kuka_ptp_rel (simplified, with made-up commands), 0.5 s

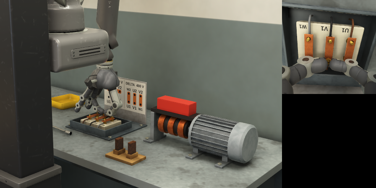R joints -19 59 13 107 -40 19 -38, 482 255 54, 0 3 -100, -4 100 3, 3, tips 0 -15 158, 30 110 169, 0 11 160, -30 109 170. Torso joints 942. Base. Camera -714 -910 573, 74 62 -26, 64 -77 1

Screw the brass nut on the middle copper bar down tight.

PTP_REL {A1 -5.36, A2 -0.82, A3 -5.87, A4 0.44, A5 14.77, A6 -2.96, A7 24.64}
GRIP(5.9)
SET_thumb({thumb_x 0.0, thumb_y -8.5, thumb_z 3.5})
SET_index({index_x 0.0, index_y 0.3, index_z 0.0})
SET_middle({middle_x 0.0, middle_y 11.0, middle_z 4.9})
SET_ring({ring_x 0.0, ring_y -0.8, ring_z 0.7})
